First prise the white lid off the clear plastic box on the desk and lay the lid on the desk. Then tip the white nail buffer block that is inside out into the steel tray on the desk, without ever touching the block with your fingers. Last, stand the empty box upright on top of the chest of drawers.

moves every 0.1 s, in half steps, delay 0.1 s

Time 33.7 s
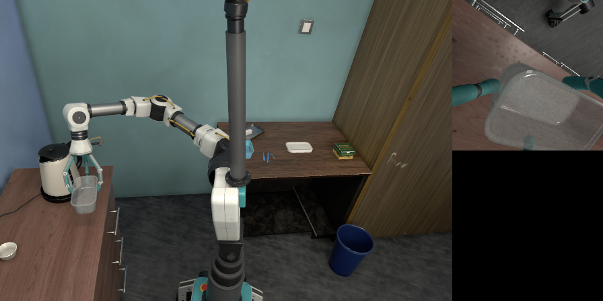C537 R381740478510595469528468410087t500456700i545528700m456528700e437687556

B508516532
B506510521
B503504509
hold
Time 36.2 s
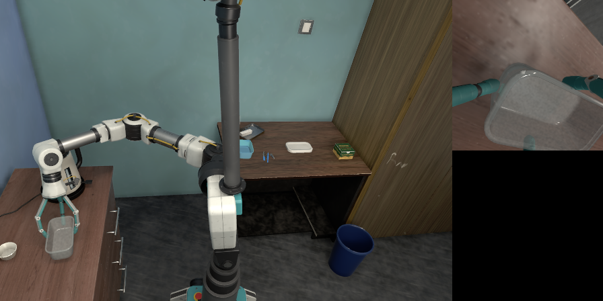C537 R371761450510595469530467410087t500456700i545528700m456528700e424697538

R503528496
R503536496
R502530498
R502520498
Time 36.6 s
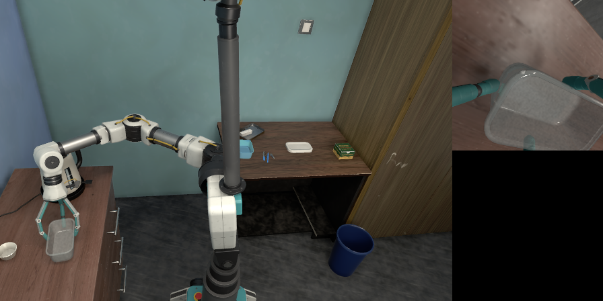C537 R371766450510595469530467410087t500456700i545528700m456528700e424699538

R502514498
R502510498
hold
hold
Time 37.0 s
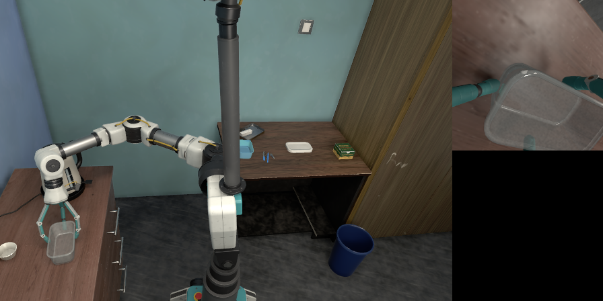C537 R371768450510594469530467410086t500457700i545528700m456528700e424700538

hold
Rt500476500i518510499m482510499
Ri521512498m479512498
Rt500476500m479512498
Rt500479498i512507499m488506499
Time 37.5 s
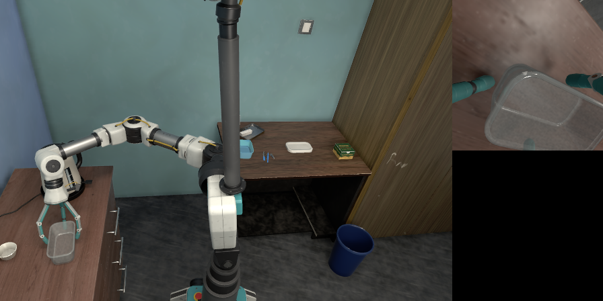C537 R371769450510594469530467410130t500434700i563538699m437539699e424701538

Rt500491499i501499501m499499501
Rt500497499i497497501m503496501
Rt500505500i495496501m505496501
Rt500506500
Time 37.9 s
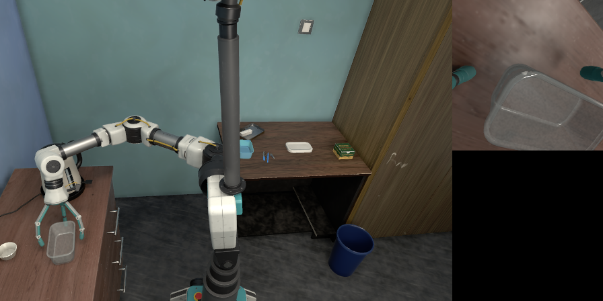C537 R371769450510595469530467410134t500426699i563537700m437537700e424700538

Rt500503501
Rt500500501
hold
Rt500499500
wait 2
R502466498
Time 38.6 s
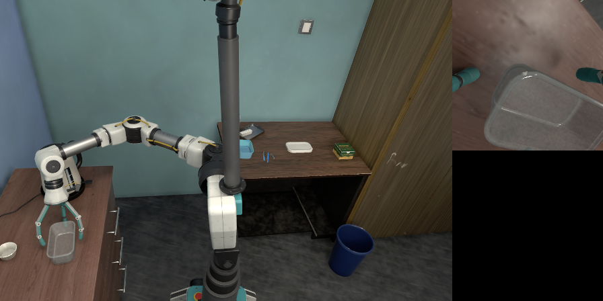C537 R371769450510595469530467410131t500428700i562536700m438536700e424700538

R504434499
R509406497
R514402498
R522402500
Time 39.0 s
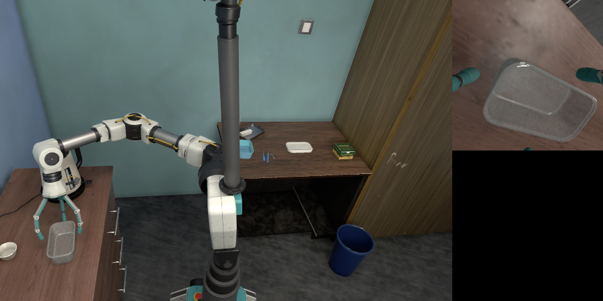C537 R372757450510594469530467410131t500428700i562536700m438536700e424695538

R532404501
R546404501500500500500
R554410503e517460523
R542436501e515466519
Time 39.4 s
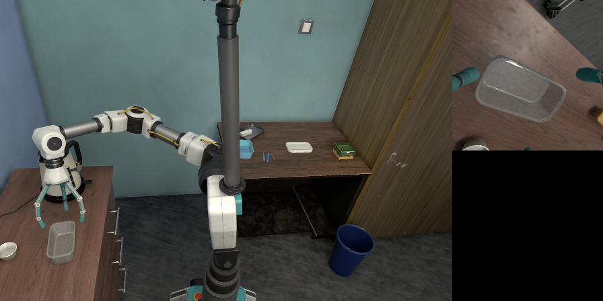C537 R379739450509595469530467410131t500428700i562536700m438536700e426687541

Re509482509
R510490500
hold
hold
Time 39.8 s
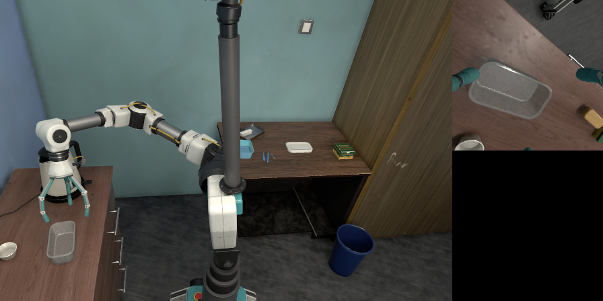C537 R381737450510594469530467410131t500428700i562536700m438536700e427685542

hold
hold
hold
hold
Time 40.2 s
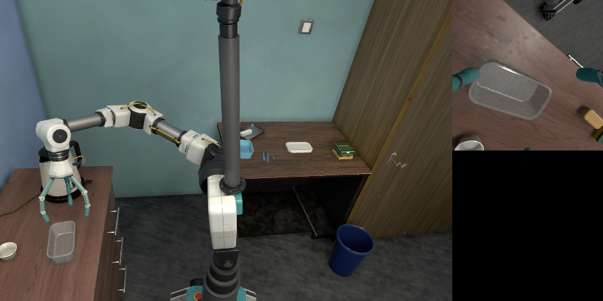C537 R381737451510594469530467410131t500428700i562536700m438536700e427685542

hold
hold
hold
hold
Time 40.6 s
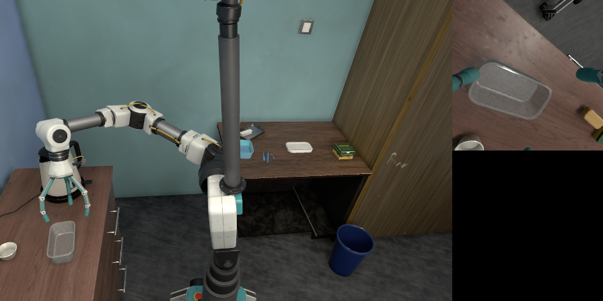C537 R381737451510594469530467410131t500428700i562536700m438536700e427685542

done
